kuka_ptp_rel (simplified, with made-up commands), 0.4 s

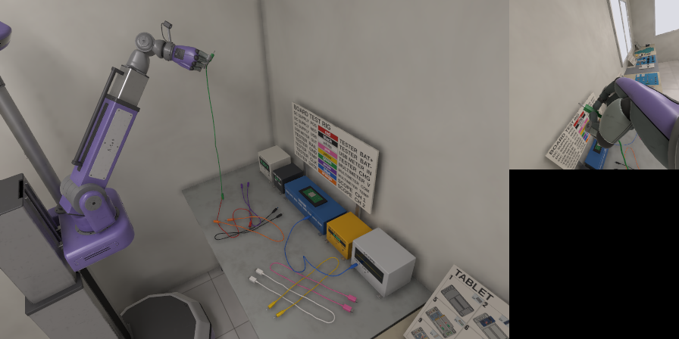R joints -14 135 94 -49 -82 102, 629 -10 774, 86 2 -50, 5 -100 6, 0, tips 18 37 105, 19 56 104, 7 33 70, -8 28 64, -17 31 57. Torso joints 697. Base. Camera 171 -1118 1098, 37 73 -57, 84 -52 -12

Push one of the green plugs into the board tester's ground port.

PTP_REL {A1 -0.04, A2 0.13, A3 1.2, A4 -0.08, A5 0.04, A6 0.01}
SET_thumb({thumb_x -1.2, thumb_y -9.8, thumb_z 8.9})
SET_index({index_x -2.3, index_y 10.3, index_z 8.4})
SET_middle({middle_x 0.0, middle_y -1.1, middle_z -1.0})
SET_ring({ring_x 0.2, ring_y -0.1, ring_z -1.4})
SET_little({little_x 0.5, little_y 0.0, little_z -1.7})
